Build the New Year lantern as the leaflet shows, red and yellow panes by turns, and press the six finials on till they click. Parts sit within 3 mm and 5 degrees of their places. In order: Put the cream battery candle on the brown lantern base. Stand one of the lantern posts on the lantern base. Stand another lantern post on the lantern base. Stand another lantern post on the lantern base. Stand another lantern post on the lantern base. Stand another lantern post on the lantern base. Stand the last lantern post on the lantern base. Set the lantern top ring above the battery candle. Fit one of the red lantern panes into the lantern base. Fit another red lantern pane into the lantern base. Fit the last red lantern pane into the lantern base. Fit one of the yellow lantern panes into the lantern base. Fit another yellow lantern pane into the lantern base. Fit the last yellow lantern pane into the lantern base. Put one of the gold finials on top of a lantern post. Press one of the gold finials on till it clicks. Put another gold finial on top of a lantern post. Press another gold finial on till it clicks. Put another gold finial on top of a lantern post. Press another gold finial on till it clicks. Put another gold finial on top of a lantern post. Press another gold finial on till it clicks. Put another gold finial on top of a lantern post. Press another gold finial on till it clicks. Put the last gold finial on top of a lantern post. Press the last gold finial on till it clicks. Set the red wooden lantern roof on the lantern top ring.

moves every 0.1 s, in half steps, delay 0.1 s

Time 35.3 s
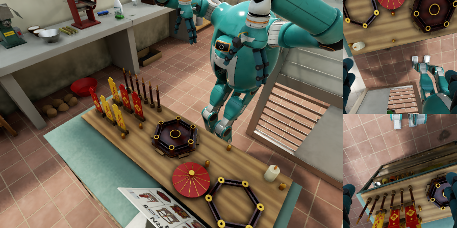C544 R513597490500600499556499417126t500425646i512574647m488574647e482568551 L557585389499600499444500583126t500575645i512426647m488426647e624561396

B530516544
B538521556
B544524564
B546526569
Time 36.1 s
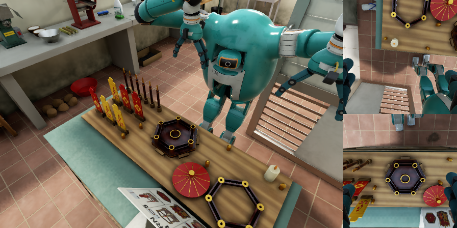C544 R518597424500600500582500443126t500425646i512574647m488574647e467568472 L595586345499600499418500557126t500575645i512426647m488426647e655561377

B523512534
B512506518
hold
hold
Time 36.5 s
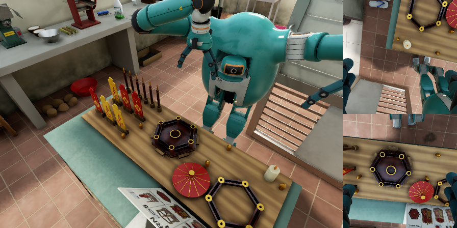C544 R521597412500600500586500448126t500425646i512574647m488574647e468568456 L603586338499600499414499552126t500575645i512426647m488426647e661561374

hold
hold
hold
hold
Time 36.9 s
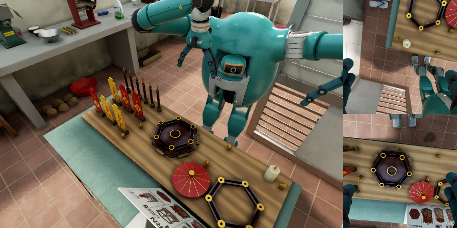C544 R521597413500600500585500448126t500425646i512574647m488574647e468568457 L603586339499600499415500552126t500575645i512426647m488426647e661561375

hold
hold
hold
hold
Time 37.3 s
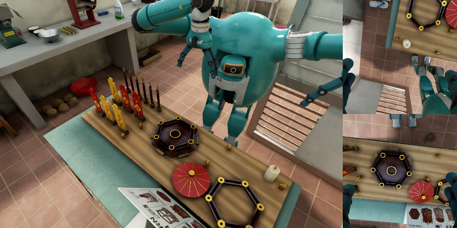C544 R521597413500600500585500448126t500425646i512574647m488574647e468567457 L603586339499600499415500552126t500575645i512426647m488426647e661561374

R485506513500494500500t500508500i500492500m500492500e486494521 L498522502500496500500t500492500i500509500m500509500e511500505
R467512531500486500500t500512500i500488500m500488500e470488549 L497548506500492500500t500488500i500512500m500512500e521504508
R446518549500478500500t500511500i500489500m500489500e459482578 L495576512500488500500t500489500i500511500m500511500e527514508
R433520560500472500500t500509499i500490499m500490499e455480600 L495594514500486500500t500491499i500511499m500511499
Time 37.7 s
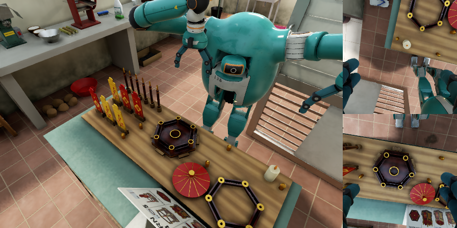C544 R516598418500600500589500454113t500434646i512564647m488564647e465566462 L603593340499600499413500549113t500566646i512436647m488436647e663562375

R428524567502470500500t500507500i500489500m500489500e455498602 L495606514500484500500t500493500i500511500m500511500
R426526567502468500500t500506500i500489500m500489500e459516600 L493610515500482500500t500494500i500511500m500511500
R424528567500468500500t500506500i500488500m500488500 L493610515502482500500t500494500i500512500m500512500
R424526567500468500500t500507500i500489500m500489500 L493606513500484500500t500493500i500512500m500512500
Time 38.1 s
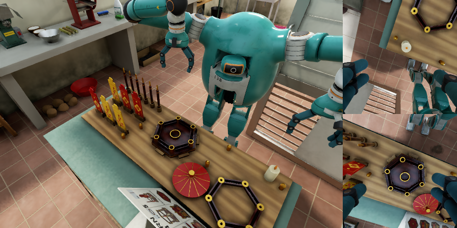C544 R501604432500600500597500476092t500443646i512552647m488552647e455566484 L601616343500600499407500537093t500558646i512448647m488448647e668567376

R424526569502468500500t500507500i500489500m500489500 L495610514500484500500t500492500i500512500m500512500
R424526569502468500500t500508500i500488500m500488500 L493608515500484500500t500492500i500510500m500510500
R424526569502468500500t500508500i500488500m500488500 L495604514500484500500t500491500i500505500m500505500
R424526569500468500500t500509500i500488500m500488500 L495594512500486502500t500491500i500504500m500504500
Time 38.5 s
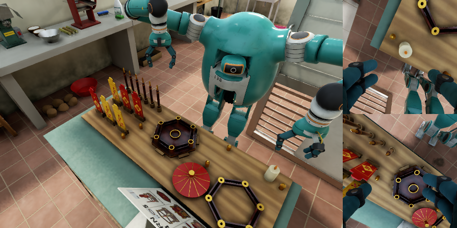C544 R484610447501600500600499500070t500451646i512539647m488539647e451570508 L600640346500600500403501526071t500549646i512461647m488461647e669574374

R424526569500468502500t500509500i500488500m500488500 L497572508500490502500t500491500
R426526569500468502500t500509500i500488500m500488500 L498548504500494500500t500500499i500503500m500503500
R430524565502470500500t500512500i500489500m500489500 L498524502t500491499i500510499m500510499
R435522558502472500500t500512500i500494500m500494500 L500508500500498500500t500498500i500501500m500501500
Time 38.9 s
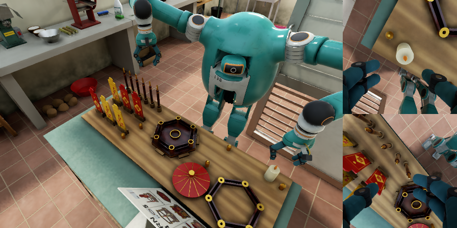C544 R467616462500600500597500523046t500462646i512525647m488525647e457568533 L599654348500600500402500519060t500541645i512464647m488464647e668579372

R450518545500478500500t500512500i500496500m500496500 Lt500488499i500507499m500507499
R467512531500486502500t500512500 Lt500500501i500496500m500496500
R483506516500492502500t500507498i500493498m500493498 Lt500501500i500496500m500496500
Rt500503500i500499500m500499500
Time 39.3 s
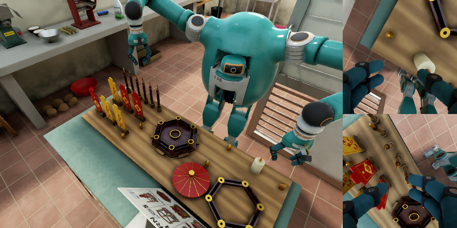C544 R458619470500600500593500536027t500476646i512520647m488520647e464564544 L599654348500600500402500518049t500534645i512468646m488468646e668580372

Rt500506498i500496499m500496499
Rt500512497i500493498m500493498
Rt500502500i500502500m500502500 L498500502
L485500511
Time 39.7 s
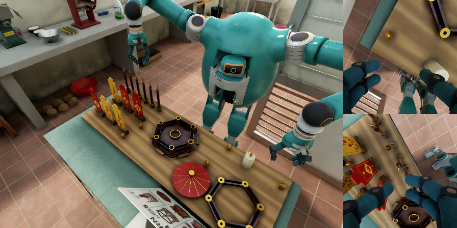C544 R457619470500600500593500537012t500485644i512514645m488514645e465564545 L599654348500600500402500518056t500537645i512464646m488464646e668580372

L466500523
Rt500497501 L445498537
L430498547
L426500549
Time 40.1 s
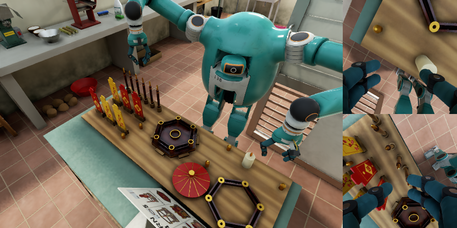C544 R458619470500600500593500537021t500481645i512519646m488519646e465564545 L590654354500600500402500518056t500537645i512464646m488464646e663581370

L432502546e440504477
L451506533
L472512519
L489508509
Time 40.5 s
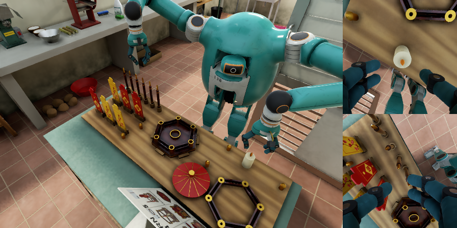C544 R457619470500600500593500537021t500480645i512519646m488519646e465564544 L577655362500600500402500519056t500537645i512464646m488464646e652582365

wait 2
R500500500
hold
R500500498
R495502492496502502500
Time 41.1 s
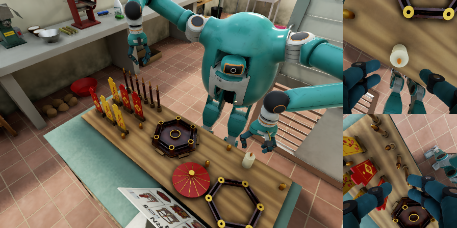C544 R458619470500600500593500537021t500480645i512519646m488519646e465564545 L577656363500600500402500518056t500537645i512464646m488464646e650583365

R490506483494504505500
R486510475491506507500
R483512467487506509500
R480514460485506513500
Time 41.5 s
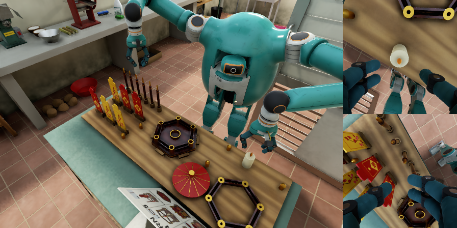C544 R455621465495600493594507533022t500480645i512519646m488519646e464565543 L577656363500600500402500518056t500537645i512464646m488464646e650583365

R477516448481508514500
R476514438475508514500
R478512432471508515500
R479508424467506515500
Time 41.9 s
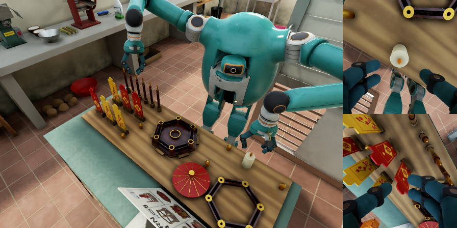C544 R450624453485597480594520526022t500480645i512519646m488519646e461566540 L577656363500600500402500518056t500537645i512464646m488464646e650583365

R484506413463504515500
R492500408459500514500e488508477
R503494401457496512500
R518486390451492509500
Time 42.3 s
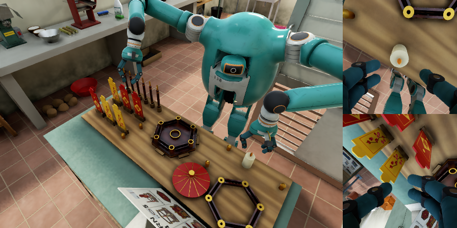C544 R447624435475586456592535517022t500480645i512519646m488519646e458569536 L577656363500600500402500518056t500537645i512464646m488464646e650583365

R531486397450488503500 L500502500
R534482415452484498500e494504478
R534482437455484496500e497500494
R528484459459486490500e503500506
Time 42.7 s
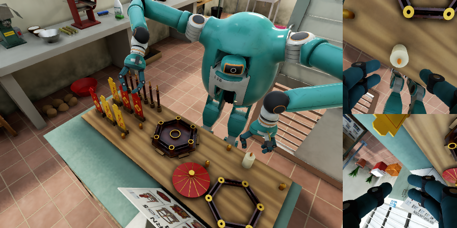C544 R453620413480564426590541511022t500480645i512519646m488519646e455571529 L577656363500600500402500518056t500537645i512464646m488464646e650583365

R528492479463484485500e506500518
R527480491463480487500
R518464502465476495500
R503446510469472509500
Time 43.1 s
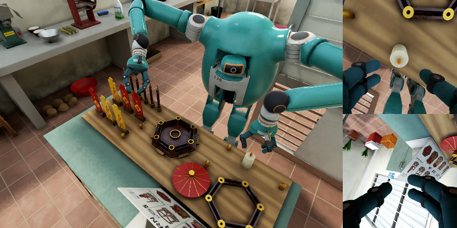C544 R460614408498540408592537514022t500480645i512519646m488519646e457571534 L577656363500600500402500518056t500537645i512464646m488464646e650583365

R496436518472470521500
R499446528478468524500
R517462535488464521500
R555478529499456510500
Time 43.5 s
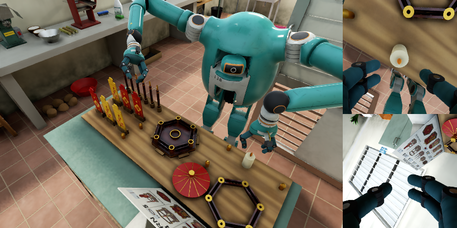C544 R461603413513525404582552525022t500480645i512519646m488519646e460569540 L577656363500600500402500518056t500537645i512464646m488464646e650583365

R596490519509450493500
R618504517521446484500
R617518526531448485500
R602528539539454490500
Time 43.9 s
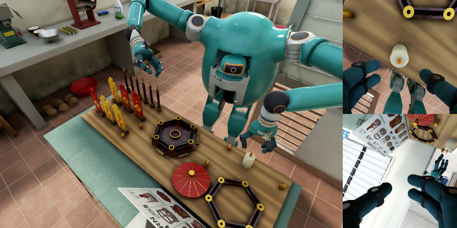C544 R482603419548533419568544558022t500480645i512519646m488519646e460568540 L577656363500600500402500518056t500537645i512464646m488464646e650583365

R583536547546460498500e489498471
R561542553549468506500e491490469
R552550562557470513500
R534556567564476522500
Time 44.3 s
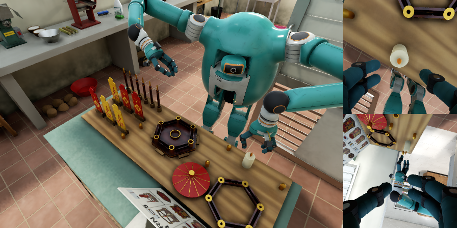C544 R499612431566558452548517586022t500480645i512519646m488519646e457568533 L577656363500600500402500518056t500537645i512464646m488464646e650583365

R505546556557488527500
R486538547549498530500e497484472
R474532543543502532500
R467524535537506535500
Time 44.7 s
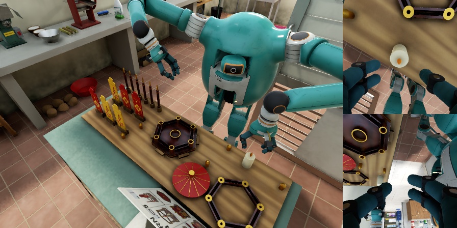C544 R497622443551584481544493590022t500480645i512519646m488519646e456565528 L577656363500600500402500518056t500537645i512464646m488464646e650583365

R463518530533510535500
R460510526527512536500e500486480
R460504522523514534500e503482484
R461500518517514531500e503484490
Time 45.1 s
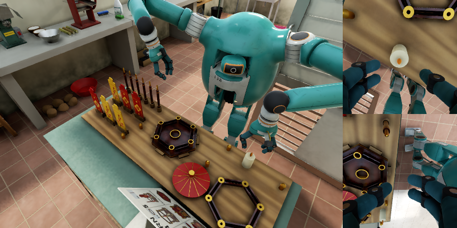C544 R488625449526596497554488583022t500480645i512519646m488519646e456562524 L577656363500600500402500518056t500537645i512464646m488464646e650583365

R465500513514512527500e501488488
R469496511510510523500e501492492
R475496508508510519500e501494492
R480496506505508516500e501494494
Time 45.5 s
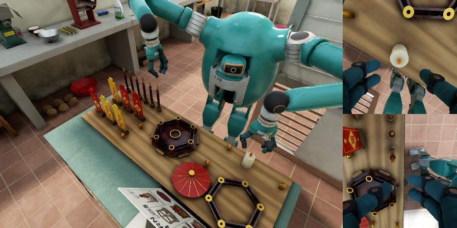C544 R481625452511599503562491578022t500480645i512519646m488519646e456561522 L577656363500600500402500518056t500537645i512464646m488464646e650583365

R488496503503504510500
R496498500502502504500
hold
hold
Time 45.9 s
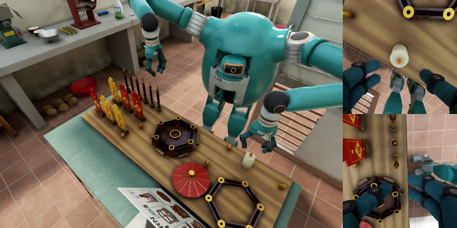C544 R479624452505600505565493575022t500480645i512519646m488519646e456560521 L577656363500600500402500518056t500537645i512464646m488464646e650583365

R498516500 L500522500
R494532501 L500548500
R492546501 L500570498
R494550501 L498574498t500496500i500504500m500504500
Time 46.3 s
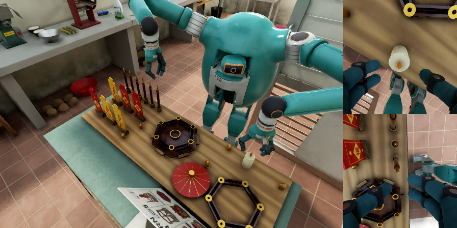C544 R478629452505600505565493575022t500480645i512519646m488519646e456560521 L577663363500600500402500518056t500537645i512464646m488464646e650585364

R496544500 L500564500t500488500i500512500m500512500
R496530500 L500544500
R498514502 L500522500t500497500i500502500m500502500
R500504500 Lt500489497i500509498m500509498
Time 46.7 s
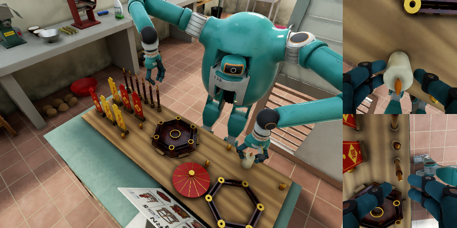C544 R477637452505600505565493575022t500480645i512519646m488519646e455563520 L576675363500600500402500518037t500527645i512474646m488474646e647593363

Lt500479493i500516496m500516496
Lt500473490i500521494m500521494
Lt500477491
Lt500478492i500517495
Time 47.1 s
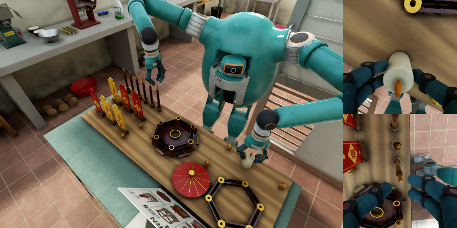C544 R477637452505600505565493575022t500480645i512519646m488519646e455563520 L576675363500600500402500518031t500524645i512476646m488476646e648593363

Lt500481493i500515496m500516495
L500500500t500483494i500513496m500515496
Lt500484495i500512497m500514497
L500498500t500485495m500513497
L496482502t500486496i500511497m500512497
L488464505t500487496i500510497
L463458517m500511497
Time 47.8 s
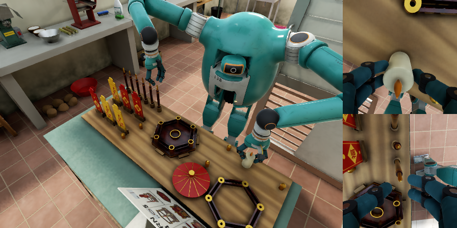C544 R477637452505600505565493575022t500480645i512519646m488519646e455563520 L576674363500600500402500518032t500524645i512476646m488475647e648592363

L437460532t500488496i500509497
L419464539i500509498m500510497e423488489
L413466540t500489497i500508498
L413470542
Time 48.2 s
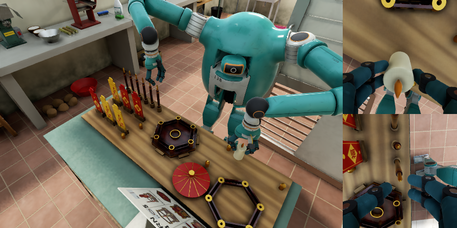C544 R477637452505600505565493575022t500480645i512519646m488519646e455563520 L564665369500600500402500518032t500525645i512476646m488475647e637590362

L414470544
L414472544
L411476542
L412486544
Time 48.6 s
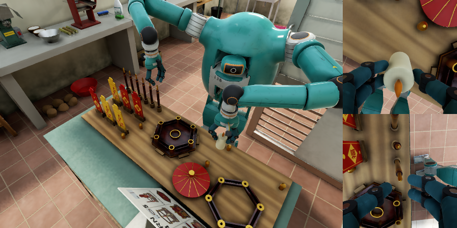C544 R477637452505600505565493575022t500480645i512519646m488519646e455563520 L545659378500600500402500518032t500525645i512476646m488476646e618589362

L410496546
L410502544
L410504544
L410506544t500489497m500509498
